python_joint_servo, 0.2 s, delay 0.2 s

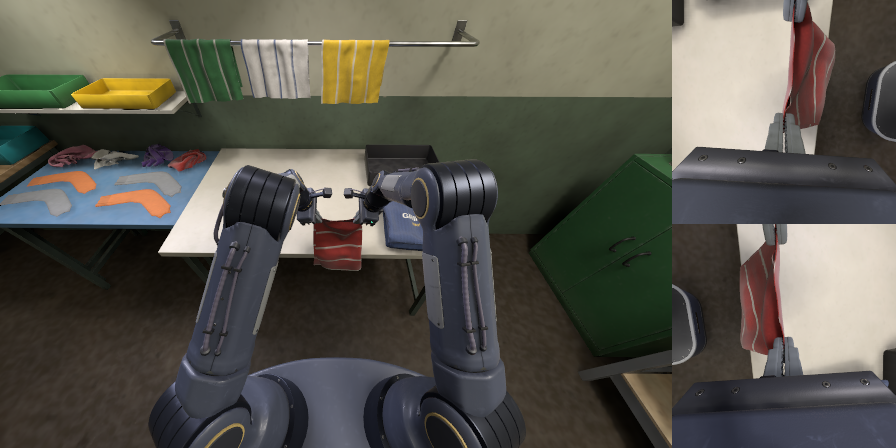R joints -25 52 -28 81 30 38 -107, 613 -75 953, 27 31 -91, 96 0 28, 2. L joints -35 59 -45 79 49 45 -117, 615 62 954, 26 -31 -91, -96 1 -28, 3. Torso joints 562. Base. Head 0 49. Camera 52 0 1573, 66 0 -75, 0 -100 0
right.servo_j([-0.440, 0.915, -0.494, 1.407, 0.521, 0.667, -1.864])
right.gripper.move(0.002)
left.servo_j([-0.614, 1.026, -0.784, 1.386, 0.857, 0.785, -2.044])
left.gripper.move(0.003)
torso.move(0.562)
base.move(0.000, 0.000, 0.000)
head.move(-0.001, 0.851)

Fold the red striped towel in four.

right.servo_j([-0.366, 1.039, -0.465, 1.243, 0.539, 0.662, -1.884])
right.gripper.move(0.003)
left.servo_j([-0.528, 1.145, -0.765, 1.221, 0.900, 0.780, -2.054])
left.gripper.move(0.004)
head.move(0.001, 0.851)
